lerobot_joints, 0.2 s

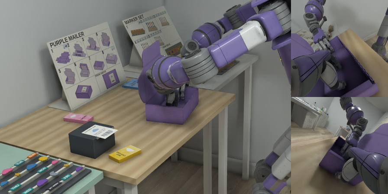R joints 81 50 -87 100 107 -33 -58, 433 -69 806, 3 22 -98, 13 97 22, 9, tips 16 38 122, 21 61 124, 4 63 124, -12 64 121. L joints 89 42 -90 92 101 -49 -59, 449 81 797, 1 1 -100, 9 100 1, 40, tips 15 -18 124, 21 -72 125, 4 -75 125, -12 -76 121. Torso joints 436. Base. Camera 42 1824 1548, 26 -90 -36, -96 -26 -5
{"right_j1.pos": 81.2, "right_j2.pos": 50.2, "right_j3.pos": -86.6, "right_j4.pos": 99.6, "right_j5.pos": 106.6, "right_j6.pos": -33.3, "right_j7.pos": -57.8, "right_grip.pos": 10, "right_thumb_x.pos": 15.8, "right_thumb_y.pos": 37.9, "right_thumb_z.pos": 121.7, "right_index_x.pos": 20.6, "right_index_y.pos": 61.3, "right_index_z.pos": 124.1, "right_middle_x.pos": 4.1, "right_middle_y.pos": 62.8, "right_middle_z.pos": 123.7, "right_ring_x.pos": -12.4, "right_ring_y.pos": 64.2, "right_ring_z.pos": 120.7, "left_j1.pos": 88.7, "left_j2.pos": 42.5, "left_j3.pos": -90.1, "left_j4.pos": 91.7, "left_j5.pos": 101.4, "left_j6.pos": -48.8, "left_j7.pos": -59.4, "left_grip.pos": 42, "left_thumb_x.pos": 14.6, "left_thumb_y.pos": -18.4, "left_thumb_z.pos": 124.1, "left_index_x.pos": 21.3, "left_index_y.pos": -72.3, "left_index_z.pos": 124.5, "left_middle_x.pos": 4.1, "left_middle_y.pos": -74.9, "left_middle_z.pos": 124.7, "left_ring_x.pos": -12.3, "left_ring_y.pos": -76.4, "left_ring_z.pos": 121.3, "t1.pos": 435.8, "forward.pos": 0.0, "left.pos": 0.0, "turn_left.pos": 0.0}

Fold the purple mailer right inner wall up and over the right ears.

{"right_j1.pos": 81.3, "right_j2.pos": 50.1, "right_j3.pos": -86.5, "right_j4.pos": 99.4, "right_j5.pos": 106.8, "right_j6.pos": -33.5, "right_j7.pos": -57.8, "right_grip.pos": 0, "right_thumb_x.pos": 18.8, "right_thumb_y.pos": 62.9, "right_thumb_z.pos": 110.7, "right_index_x.pos": 20.1, "right_index_y.pos": 42.4, "right_index_z.pos": 117.3, "right_middle_x.pos": 4.1, "right_middle_y.pos": 54.8, "right_middle_z.pos": 121.7, "right_ring_x.pos": -12.4, "right_ring_y.pos": 60.2, "right_ring_z.pos": 119.7, "left_j1.pos": 87.2, "left_j2.pos": 42.1, "left_j3.pos": -90.2, "left_j4.pos": 90.1, "left_j5.pos": 101.9, "left_j6.pos": -48.3, "left_j7.pos": -61.4, "left_grip.pos": 43, "left_thumb_x.pos": 14.7, "left_thumb_y.pos": -18.8, "left_thumb_z.pos": 124.6, "left_index_x.pos": 21.3, "left_index_y.pos": -75.3, "left_index_z.pos": 125.2, "left_middle_x.pos": 4.3, "left_middle_y.pos": -75.4, "left_middle_z.pos": 124.8, "left_ring_x.pos": -12.3, "left_ring_y.pos": -76.4, "left_ring_z.pos": 121.2, "t1.pos": 435.1, "forward.pos": 0.0, "left.pos": 0.0, "turn_left.pos": 0.0}
